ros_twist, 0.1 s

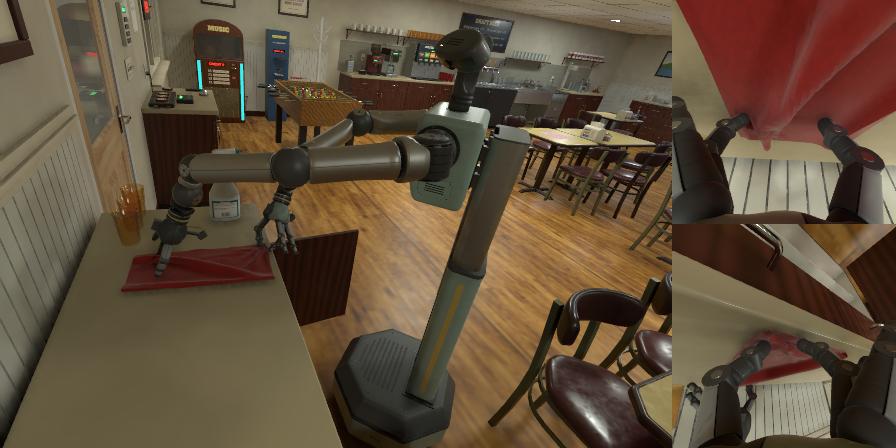R 511 321 920, 0 57 -82, -99 10 7, 30, tips 0 -25 145, 23 103 129, 0 23 146, -23 95 136. L 717 560 918, 28 30 -91, -72 70 1, 81, tips 0 50 145, 23 -103 129, 0 -49 147, -23 -102 129. Camera -28 1111 1562, 31 -81 -49, -90 -41 11

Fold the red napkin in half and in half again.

right_twist: {linear: {x: -0.001, y: 0.001, z: 0.000}, angular: {x: 0.00, y: 0.00, z: 0.00}}
right_gripper: {position: 0.030}
right_thumb: {thumb_x: 0.000, thumb_y: 0.000, thumb_z: 0.000}
right_index: {index_x: 0.000, index_y: 0.000, index_z: 0.000}
right_middle: {middle_x: 0.000, middle_y: 0.000, middle_z: 0.000}
right_ring: {ring_x: 0.000, ring_y: 0.000, ring_z: 0.000}
left_twist: {linear: {x: -0.001, y: 0.001, z: 0.000}, angular: {x: 0.00, y: 0.00, z: 0.00}}
left_gripper: {position: 0.079}
left_thumb: {thumb_x: 0.000, thumb_y: 0.000, thumb_z: 0.000}
left_index: {index_x: 0.000, index_y: 0.000, index_z: 0.000}
left_middle: {middle_x: 0.000, middle_y: 0.000, middle_z: 0.000}
left_ring: {ring_x: 0.000, ring_y: 0.000, ring_z: 0.000}
